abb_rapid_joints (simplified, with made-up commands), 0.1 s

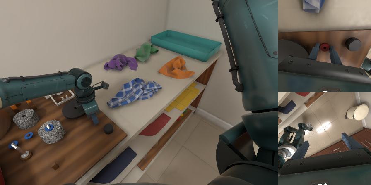R joints 124 11 67 99 54 98 61, 164 -571 1192, 0 0 -100, 0 -100 0, 110. L joints 93 0 -114 65 103 -69 156, 511 -28 867, 0 0 -100, -100 -8 0, 35. Torso joints 394. Base. Camera 104 -38 1330, 67 -34 -66, -46 -89 0
T_ROB_R: MoveAbsJ [124.3,10.9,66.6,98.6,54.0,98.3,60.6], v10, fine, tool0;
T_ROB_R: g_MoveTo 110.0;
T_ROB_L: MoveAbsJ [92.7,0.4,-114.0,65.1,103.5,-69.5,156.5], v10, fine, tool0;
T_ROB_L: g_MoveTo 34.9;
Set_torso [394.2];
Set_base [0.0,0.0,0.0];

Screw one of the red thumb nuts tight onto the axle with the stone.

T_ROB_L: g_MoveTo 0.4;
